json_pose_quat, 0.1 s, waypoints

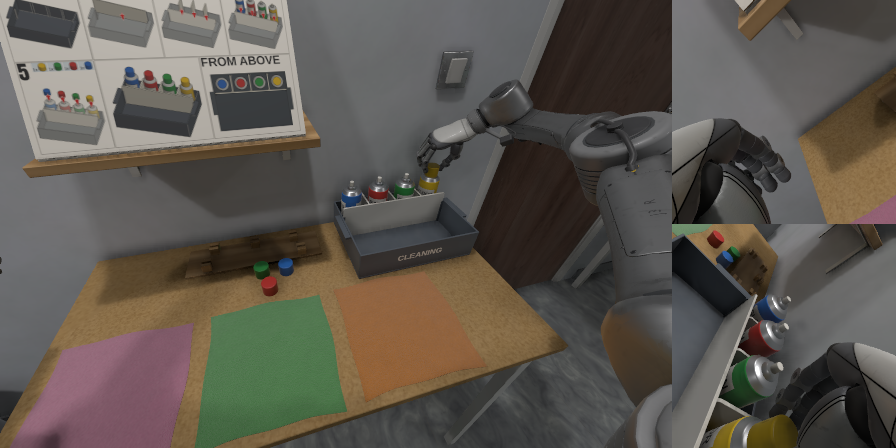R 772 -492 183, 32 -3 -95, 25 97 5, 28, tips 15 29 133, 26 73 136, 6 74 136, -12 67 131. L 488 396 249, -3 14 -99, -99 -15 1, 69, tips 12 -8 134, 25 -93 135, 6 -93 135, -11 -94 131. Base. Head -15 38. Camera 139 -23 545, 76 -20 -62, -26 -97 0
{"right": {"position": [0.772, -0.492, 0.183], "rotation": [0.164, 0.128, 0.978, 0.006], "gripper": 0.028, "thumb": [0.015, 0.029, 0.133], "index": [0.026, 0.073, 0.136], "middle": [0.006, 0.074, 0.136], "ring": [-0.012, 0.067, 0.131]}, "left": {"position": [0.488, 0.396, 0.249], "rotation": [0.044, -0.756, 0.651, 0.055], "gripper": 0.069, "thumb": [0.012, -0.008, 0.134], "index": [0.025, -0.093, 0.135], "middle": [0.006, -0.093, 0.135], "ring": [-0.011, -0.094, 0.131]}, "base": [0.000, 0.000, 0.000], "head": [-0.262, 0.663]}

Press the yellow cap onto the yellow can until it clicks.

{"right": {"rotation": [0.165, 0.128, 0.978, 0.006], "gripper": 0.014, "thumb": [0.019, 0.064, 0.120], "index": [0.022, 0.050, 0.128], "middle": [0.006, 0.061, 0.131], "ring": [-0.012, 0.068, 0.131]}, "left": {"position": [0.488, 0.397, 0.249], "rotation": [0.042, -0.753, 0.654, 0.052], "ring": [-0.011, -0.093, 0.131]}, "head": [-0.253, 0.663]}
